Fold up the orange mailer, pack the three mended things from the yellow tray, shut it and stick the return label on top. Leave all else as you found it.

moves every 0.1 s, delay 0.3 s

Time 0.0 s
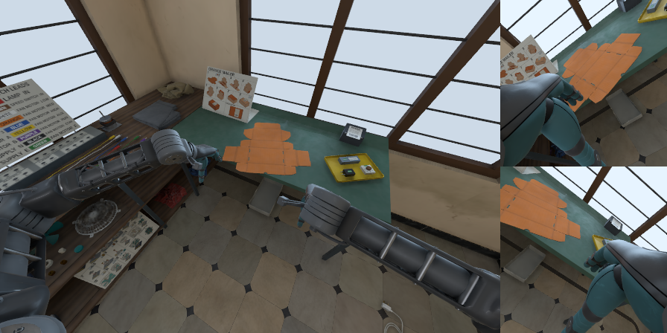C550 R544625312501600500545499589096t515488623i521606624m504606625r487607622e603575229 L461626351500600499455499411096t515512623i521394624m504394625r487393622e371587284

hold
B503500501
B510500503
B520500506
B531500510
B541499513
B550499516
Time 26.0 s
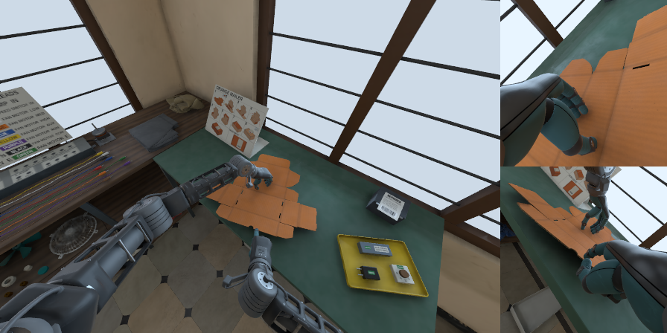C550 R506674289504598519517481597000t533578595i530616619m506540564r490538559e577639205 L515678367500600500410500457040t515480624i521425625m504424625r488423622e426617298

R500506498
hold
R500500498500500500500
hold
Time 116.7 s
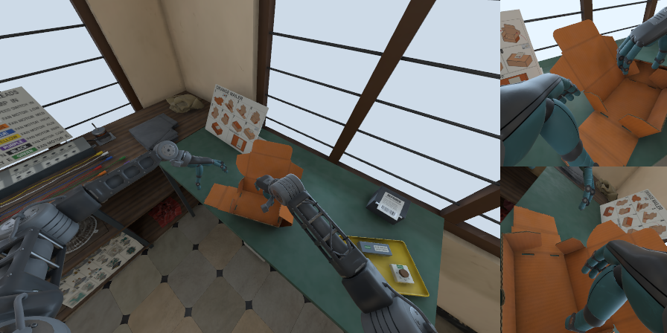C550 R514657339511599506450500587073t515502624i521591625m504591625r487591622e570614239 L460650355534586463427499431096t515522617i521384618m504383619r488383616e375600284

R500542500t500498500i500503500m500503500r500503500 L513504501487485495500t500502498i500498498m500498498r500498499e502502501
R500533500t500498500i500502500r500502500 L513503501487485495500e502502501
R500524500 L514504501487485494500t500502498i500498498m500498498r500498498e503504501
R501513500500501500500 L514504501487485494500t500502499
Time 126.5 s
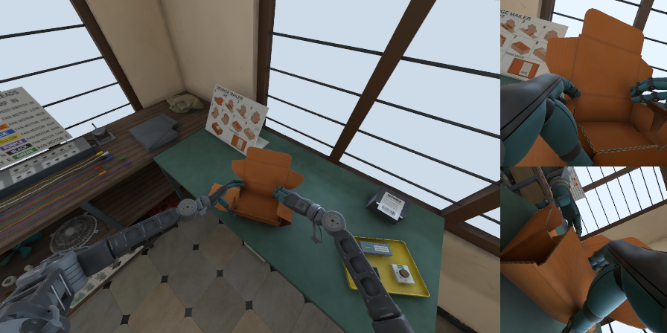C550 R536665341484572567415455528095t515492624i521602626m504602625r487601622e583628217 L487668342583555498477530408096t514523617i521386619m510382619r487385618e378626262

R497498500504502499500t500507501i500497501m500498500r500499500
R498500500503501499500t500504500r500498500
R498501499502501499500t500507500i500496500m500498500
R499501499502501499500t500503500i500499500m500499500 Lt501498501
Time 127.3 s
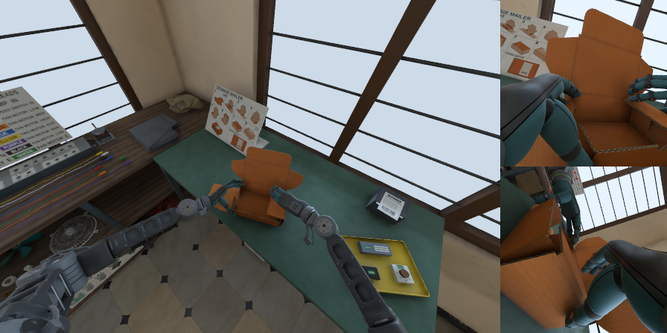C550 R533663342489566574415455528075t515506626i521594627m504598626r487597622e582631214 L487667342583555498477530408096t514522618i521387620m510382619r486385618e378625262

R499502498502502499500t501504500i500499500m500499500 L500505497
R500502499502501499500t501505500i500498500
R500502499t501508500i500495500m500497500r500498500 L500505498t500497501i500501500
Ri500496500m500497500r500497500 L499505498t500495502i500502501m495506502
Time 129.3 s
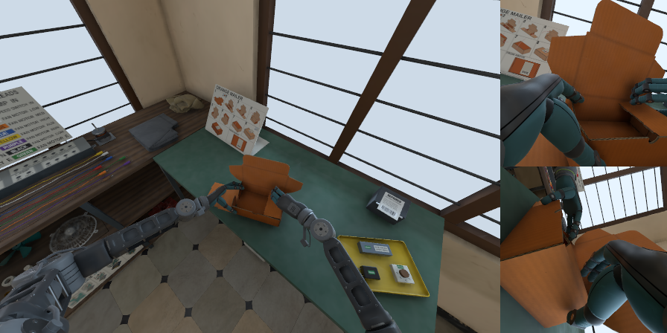C550 R532664341493563577415455528057t515510624i521583626m504583625r487583622e581632213 L485667341583555497477530407096t515510623i521398625m509391624r486395621e376625261

R500500500 Lt500503498m494501500r502496499
Rt500502500 Lm493503500r502497499
L501504499t501501499m492504501
Lm492505501r503498499
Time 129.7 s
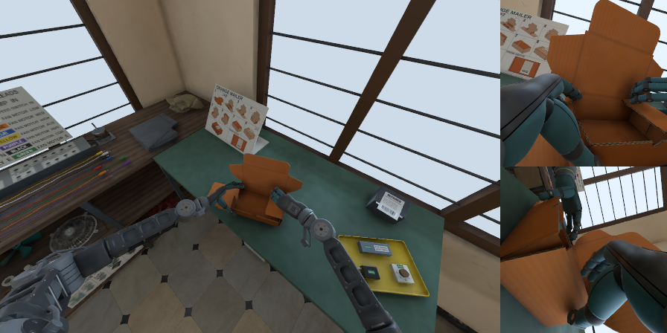C550 R532664341493563577415455529058t515510624i521583626m504583625r487583622e581632213 L486667340583555497477529407096t516517621i522390622m509386622r486389620e376624261

Rt501503500 Lt500500499m493506502
Lt499500500m493507502r504500499
Li500503501m493504501r503503501
Lt500496502i500505502m495503501r502508503
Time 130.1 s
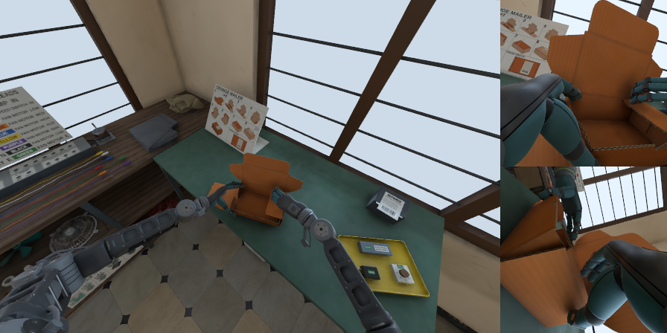C550 R532664341493563577415455529058t515510624i521583626m504583625r487583622e581632213 L486667341583555497477529407096t516518620i521390622m508386622r486387619e376625261

Lt500493502i500506502m496502500r501508503
hold
Rt501503501
Lt500495502i500503501m496503501r501509502
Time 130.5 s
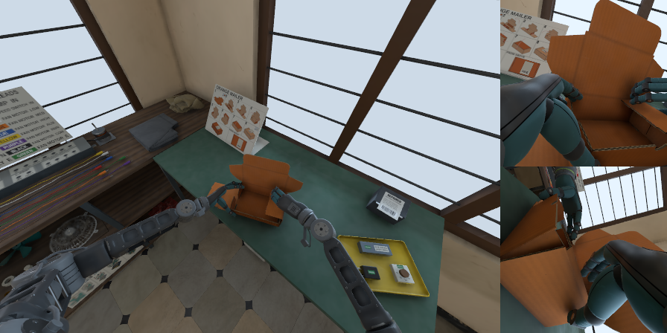C550 R532664341493563577415455529057t515510624i521583626m504583625r487583622e581632213 L486667341583555497477530407096t515516621i521394624m508389622r487388619e376625261

Lt500497502m496503502
Li500501501m498503502r501507502
Rt501503500 Lt500499500i500498499r502505502
Rt501504499 Lt500502500i500495499m497502501r502501501
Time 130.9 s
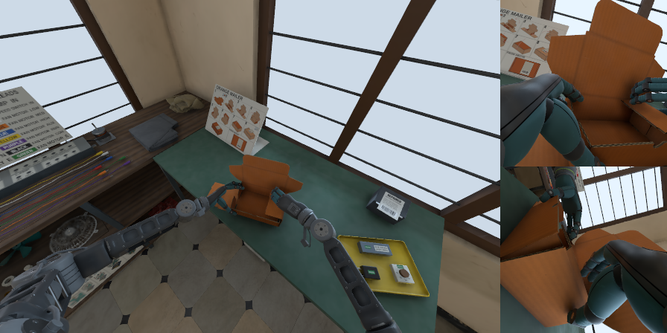C550 R532664341493563577415455529057t515511625i521583626m504583625r487583622e581632213 L486667341583555497477530407096t515512622i521398625m508390623r486391619e376625261

L500504499t500503499i500495498m497502501r501499500
Rt501503499 Lt500503499m496502501r501499500
Lm495503501
Li500496498m494504501r502499500
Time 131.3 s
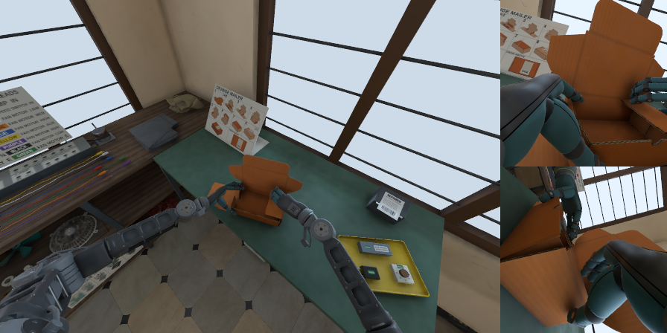C550 R532664341493563577415455529056t515512624i521583626m504583625r487583622e581632213 L486667341583555497477529407096t515514622i521396625m510389623r486391620e376625261

hold
Lm493505501
Rt501501500 Lm492505501
Lm492506501
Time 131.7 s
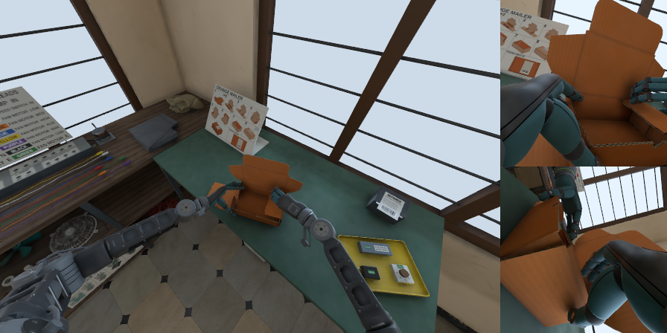C550 R532664341493563577415455528056t515512624i521583626m504583625r487583622e581632213 L486667341583555497477529407096t515515621i521396625m510389623r486391620e376625261

Lm491506501r503499500
hold
Lt500499501m491507502r504498500
Lm490507502
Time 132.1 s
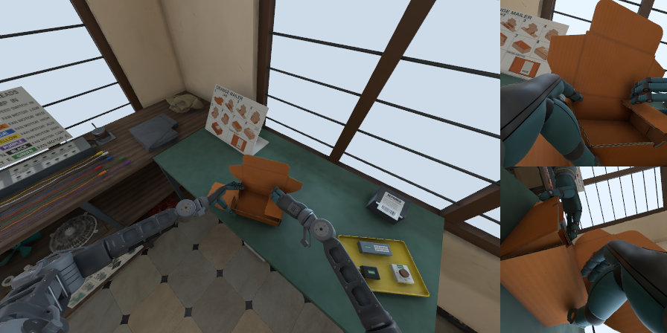C550 R532664341493563577415455528056t515512624i521583626m504583625r487583622e581632213 L485667341583555497477529407096t515515621i521396625m509389623r486391620e376625261

hold
Rt500501501 Lm489508501r505499499
Lm489508501r505500499
L501505499t501496501i500498499m489510502r506503501
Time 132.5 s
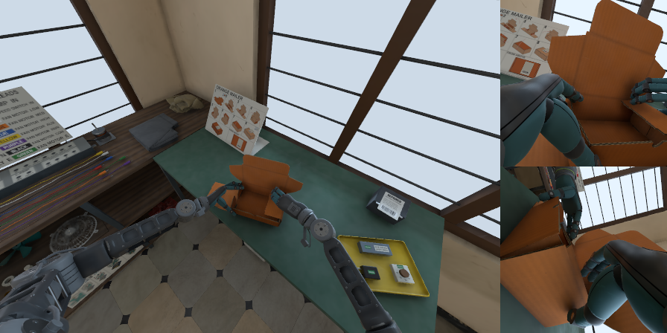C550 R532664341493563577415455528056t515511624i521583626m504583625r487583622e581632213 L485667341583555497477530407096t514516622i521396625m507390624r486390620e376625261

Lt501495502m489510502
L501506499m489511503r506505502
L501506499t501496501
Rt500501500m500499500r500495500 L501506499r507505501
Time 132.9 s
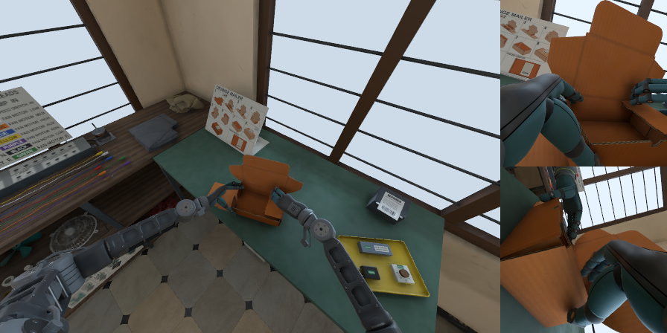C550 R532664341493563577415455529057t515511625i521583626m504583625r487583622e581632213 L485667341583555498477530407096t515514622i521397625m505391624r486389620e376625261

Rt500505500i500497500m500498500r500494500 Lt501497501
Rt500509499i500494500m500497500 Lt501499501m489509501
Rt500511498m500497499 Lr507504501
Rt501509499i500495500m500497500r500497500 Lr507505501
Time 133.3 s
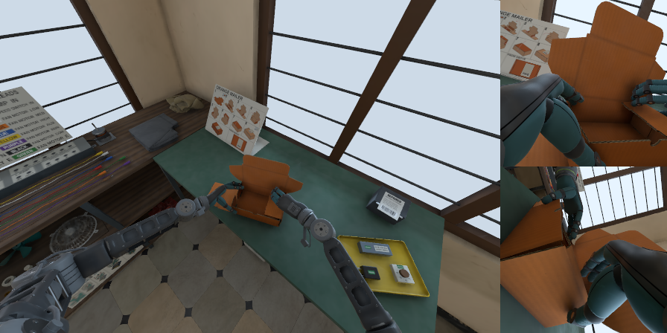C550 R532664341493563577415455528056t515511625i521582626m504582625r487580622e581632213 L485667341583555498478531407096t515512623i521398625m505394626r486391621e376625261

Rt501506500m500497500r500496500 Lm488508500r508505501
Rt501503500i500499499 Lt500499500
Rt501501500i500501500m500499500
Ri500502500m500501500 Lm488507500
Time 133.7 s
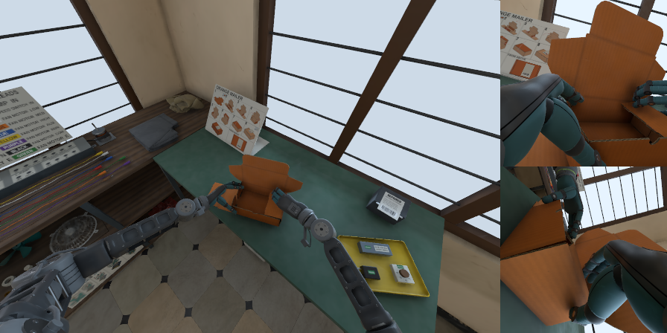C550 R532664341493563577415455529047t514515624i521576626m504578625r487576622e581632213 L485666342583555498478531407096t516512623i521398625m505394625r486392621e376625261

Rt501501500 Lr509505501
Lt499500500
Rt500501500 Lm488506500r509506502
Ri500501500 Lt499500500m487506501
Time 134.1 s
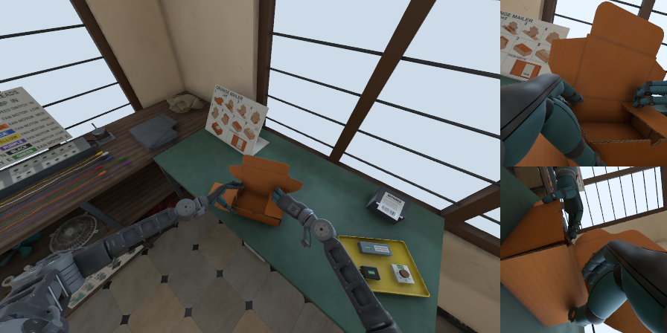C550 R532664341493563577415455529050t515513624i521578626m504578625r487574622e581632213 L485666342583555498478531407096t516512623i521398625m505394625r486392621e376625261

Lr510506501
Lm487505501
Rt500499500i500504500m500504500r500509500 Lr510507501
hold
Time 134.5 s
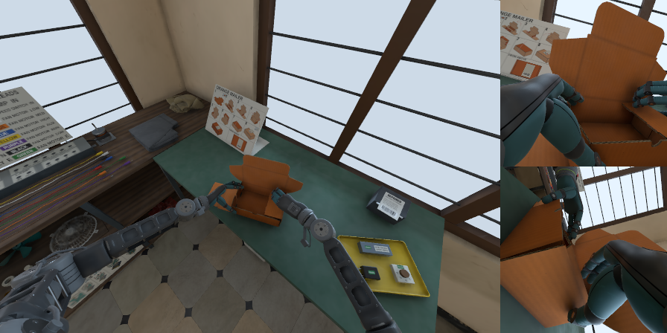C550 R532664341493563577415455528052t515512625i521578626m504578625r487574622e581632213 L485666342583555498478531407096t515513623i521398625m504394625r486392621e376624261

Rt500501500i500501500m500502500r500505500 Lm487505500r510507501
R500503499498500496500t501503500
R498507499496501488500t501505500i500498500m500499500r500494500 Lr510508501
R498509500494501483500t501511499i500495500m500497500r500495500
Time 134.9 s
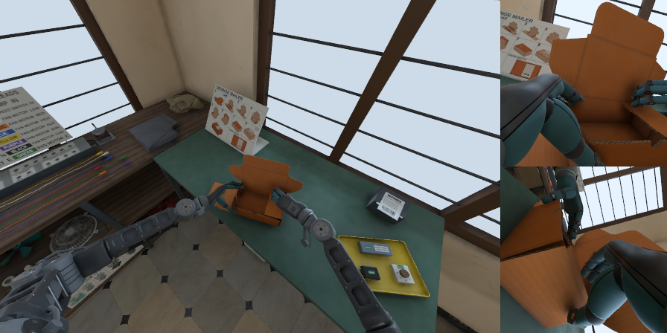C550 R532664341493563577415455528056t515510625i521582626m504582625r487582622e581632213 L485666342583555498478531407096t515513623i521398625m504394625r487391621e376625261

R499510500494501483500t501516498i500492499m500496499 Lt499499500m486504500
R499510499494501485500t502517498i499491499m500496499 Lr510508502
R499511499494501486500t502516497i499490498m500494499r500496500
R500510499495500488500t504514498i500491499m500494500r500495500 Lt500498500r511509502
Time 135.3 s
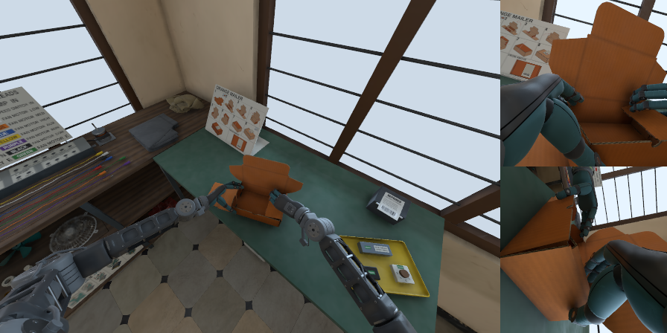C550 R532667341506568573409474532046t514517624i521577625m504579625r488576622e586625218 L485666342583555498478531407096t515513623i521398625m504394625r487392621e376625261

R500509498496500490500t504513498i500492499m500494500r500495500 Lt500497500m486504499
R501508498496500493500t505513498i500494499m500495500r500495500 Lt500497500
R500507498497500495500t504513498i500494499m500496500r500495500 Lt500497501r511510502
R501507498t504513497i500495499m500496499r500496500
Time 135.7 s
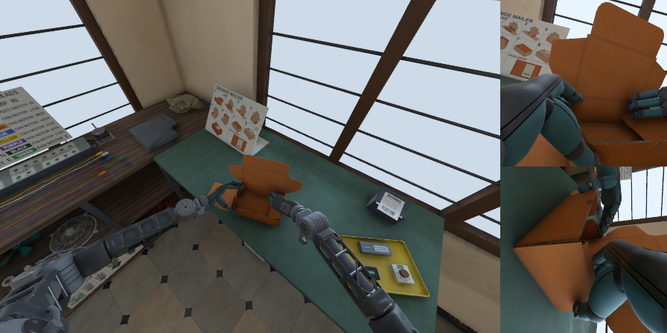C550 R534670341519570569406493533030t513525623i521568624m504572624r488572622e584625220 L485666342583555499478531407096t515511622i521398625m505394625r487391621e376625261

R501506498500500501500t504513497i500495499m500496499r500496500
R501505497500500504500i500495499 Lm485503500r511511502
R501505497501500505500m500498500r500497500
R501504498t504511498i500496500m500498501
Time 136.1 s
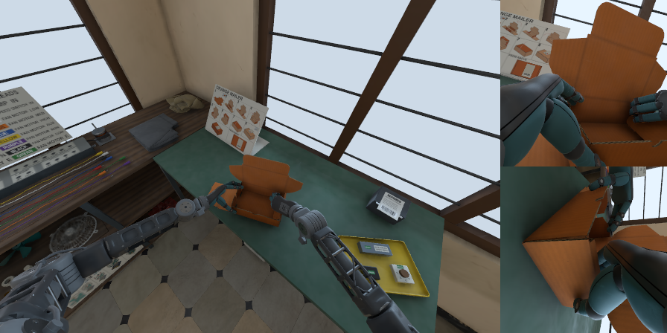C550 R535672341523570568406498534021t514530623i520564624m504567624r488567622e584625221 L485666342583555499478531407096t515511623i521398625m504394625r487391621e376624261

R499503498500500502500r500498500
Rt503510498i500496500m500498500r500498500 Lr511512502
Rt503511497i500495499m500497499r500497500
Rt503512497i500495499m500497499r500497500 Lt500498500
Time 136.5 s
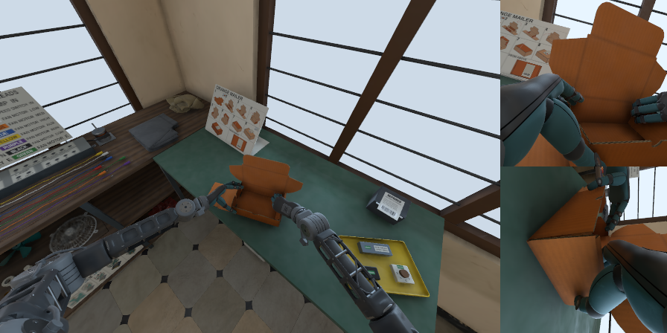C550 R536672341520570569406494534015t514533623i520561624m504564624r488564622e585625220 L485666342583555498478531407096t515511623i521398625m504393625r487391621e376624261

Rm500497500 Lr511513502
Ri500496499r500498500
hold
R497502498504500496500t504517494i500494498m500498499 Lm484503499
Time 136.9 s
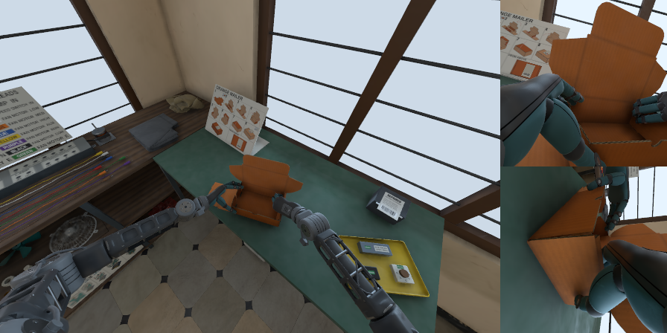C550 R536672341520570569406493534011t514534623i521559624m504561623r488560622e585625220 L485666342583555499478531407096t515511623i521398625m504393625r487391621e376624261

R498502497508500491500t504519494i500493498m500498499 Lr512514502
R498502497508500491500t505526488i500489495m500495498
R497501498t505525488i499490495
R496499499t505527488i499486495m500493498r500497500 Lm484502499
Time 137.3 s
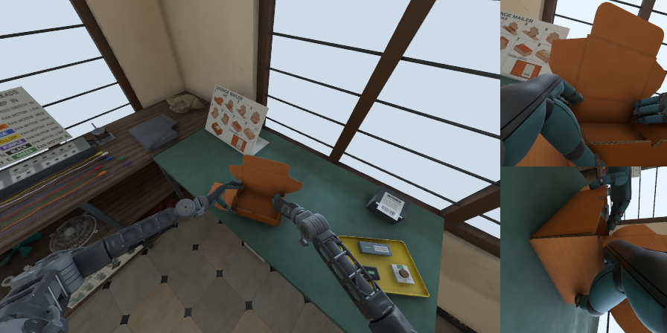C550 R536672340524565572406497534006t514537622i521556623m504559623r488559622e584627218 L485666342583555499478531407096t515511622i521398625m504393625r487391621e376624261

R496497499t504526488 Lr512515502
R497495499r500497500 Lt501498501
R497494500t505528487r500495498
R498495500r500494497
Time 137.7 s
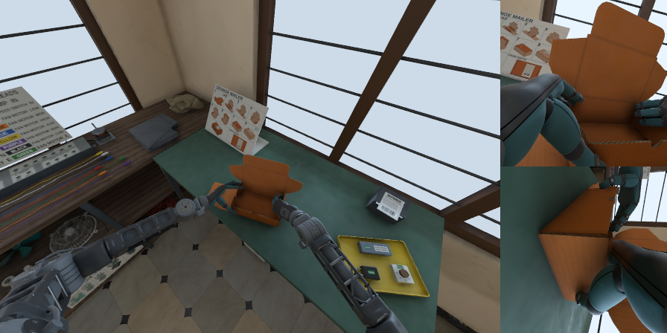C550 R536672340527561574406500534004t515538622i520556624m504557623r488558622e583628217 L485666342583555498478531407096t515511622i521398625m504393625r487391621e376624261

Rm500494497 Lr512516502
hold
Lm483502500r512516503
hold
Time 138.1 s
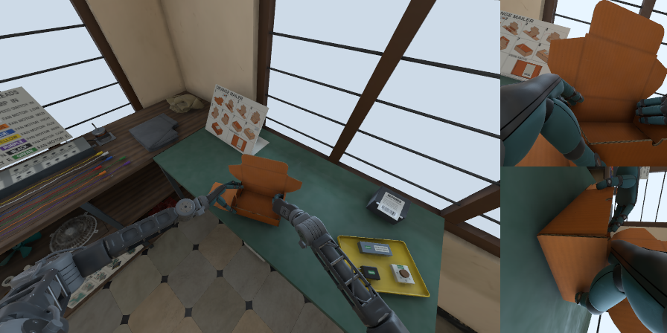C550 R536670340527561574406500534004t515538623i521556624m504557623r487558622e584628217 L485666342583555499478531407096t516511623i521398625m504394625r487391621e376624261

hold
Lt500497501m483502499r512517503
Rt504527487m501493496r501495498
Lt499497500m483502498r512517502
hold
